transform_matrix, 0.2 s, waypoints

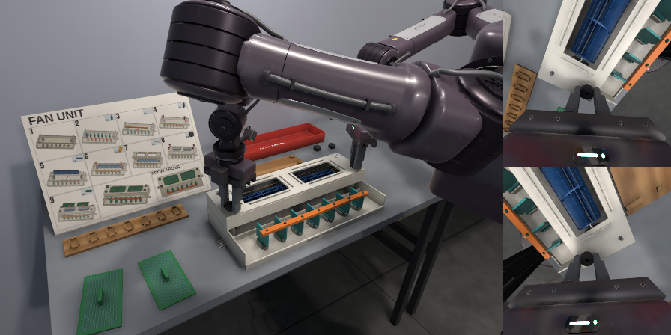R 398 -117 99, 1 0 -100, 80 -60 1, 24. L 471 274 97, 0 0 -100, -97 -23 0, 24. Base. Camera -39 653 569, 65 -56 -51, -65 -76 1
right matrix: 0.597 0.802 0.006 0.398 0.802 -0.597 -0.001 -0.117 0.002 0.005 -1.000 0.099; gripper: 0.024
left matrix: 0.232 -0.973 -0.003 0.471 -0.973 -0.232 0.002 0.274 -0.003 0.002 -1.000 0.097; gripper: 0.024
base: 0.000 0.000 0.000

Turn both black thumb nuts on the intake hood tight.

right matrix: 0.850 0.527 -0.006 0.397 0.527 -0.850 0.003 -0.115 -0.004 -0.006 -1.000 0.099; gripper: 0.000
left matrix: -0.133 -0.991 -0.002 0.471 -0.991 0.133 0.003 0.273 -0.002 0.003 -1.000 0.097; gripper: 0.000
